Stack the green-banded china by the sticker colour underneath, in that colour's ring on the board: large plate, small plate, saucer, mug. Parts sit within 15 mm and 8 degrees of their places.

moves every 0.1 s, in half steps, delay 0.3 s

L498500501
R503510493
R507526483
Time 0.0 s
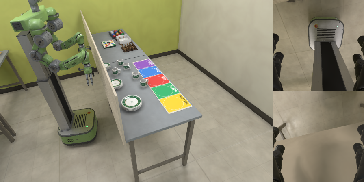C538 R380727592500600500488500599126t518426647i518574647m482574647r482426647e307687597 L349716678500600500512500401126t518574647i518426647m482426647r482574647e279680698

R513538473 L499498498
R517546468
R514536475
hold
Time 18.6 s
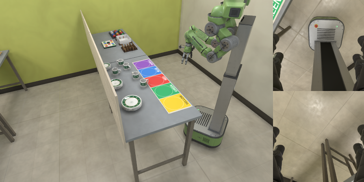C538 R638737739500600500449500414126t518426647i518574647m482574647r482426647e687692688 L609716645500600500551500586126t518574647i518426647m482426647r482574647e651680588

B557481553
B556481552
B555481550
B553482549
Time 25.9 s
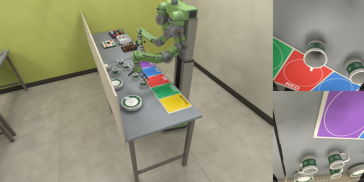C538 R493746772483594470557484419126t518399627i518602628m482602628r482398629e558704739 L490744607501600501417500555126t518601627i518398629m482398629r482602629e561700629

R523486567490478520500 L475522400497454502500
R523488567491478521500 L478522398498454501500
R523488567491480521500e488452565 L483522397498454501500e476498470
R523488562492482520500 L483522397497454502500e462492441
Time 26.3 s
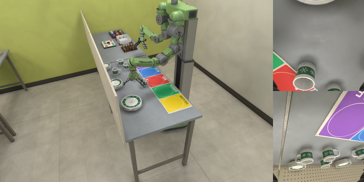C538 R498743787477588457572486432126t518399627i518602628m482602628r482398629e554698749 L481749586501600501403501522126t518601627i518398629m482398629r482602629e549700620

R522488555491484519500 L483520401498456501500
R518490546493486517500 L487518413498462501500
R514490539495488513500 L490514431498470501500
R511496522497494507500 L495508462498482501500
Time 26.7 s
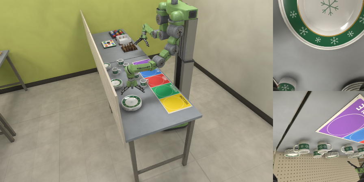C538 R502740801471580447583494445126t518399627i518602628m482602628r482398629e551688763 L477754564501600501401501488126t518601627i518398629m482398629r482602629e540698607

L499500488
hold
hold
R502500499
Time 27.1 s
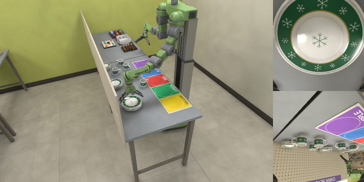C538 R505738809468574441588500452126t518399627i518602628m482602628r482398629e550683774 L474757550501600501406501466126t518601627i518398629m482398629r482602629e534693598

L500504500498502501500
L498524501498510501500
L498544501498520501500
L500544500501518502500
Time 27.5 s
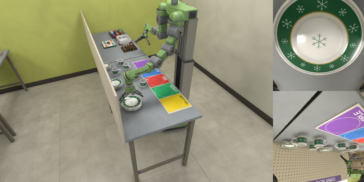C538 R505738809468574441588500452126t518399627i518602628m482602628r482398629e550683773 L474757549500600500406500466126t518601627i518398629m482398629r482602629e534694598

L502534499501510502500
L502518499498504501500
L503506500
hold
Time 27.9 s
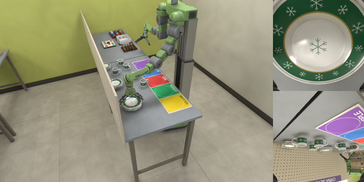C538 R505738809468574441588500452126t518399627i518602628m482602628r482398629e550683773 L474765550500600500403500476126t518601627i518398629m482398629r482602629e534695598

Lt500497502i500503502m500503502r500497502
Lt500491507i500510505m500510505r500490505
Lt500488510i500513508m500513508r500487508
Lt500488509i500512507m500505503r500488507
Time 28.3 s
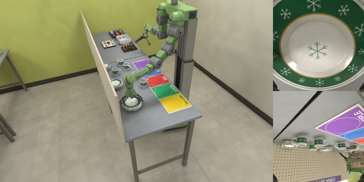C538 R505738809468574441588500452126t518399627i518602628m482602628r482398629e550683773 L474767549499600499402499478126t518601627i518398629m482398629r482602629e534695598

Lt500499500i500501501m500501501r500499501
Lt500498501i500506504m500508505r500495503
Lt500494503i500513508m500515509r500489506
Lt500491505i500517509m500518510r500485508
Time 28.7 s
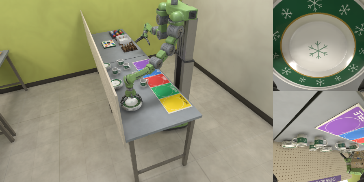C538 R505738809468574441588500452126t518399627i518602628m482602628r482398629e550683773 L474767549499600499402499478126t519593634i518405633m482404633r482593634e534695598

hold
hold
L502494499m500515508
L502484499
L502466499
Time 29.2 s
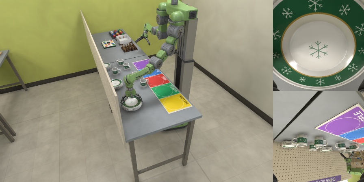C538 R505738809468574441588500452126t518399627i518602628m482602628r482398629e550683773 L474767549500600499402499478126t519592634i518408635m482407634r482592635e534695598

L503450500503500500500
L510440510507500500500
L520434520513500498500
L533438533522498496500
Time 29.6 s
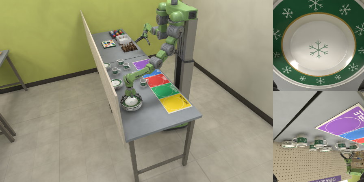C538 R505738809468574441588500452126t518399627i518602628m482602628r482398629e550683773 L474762549500600499402499478126t519592634i518408635m482407635r482592635e534694598

L544446545531496495500
L549456551535496494500
L546460551538496495500i500513507m500513507r500485508
L543466546535496494500
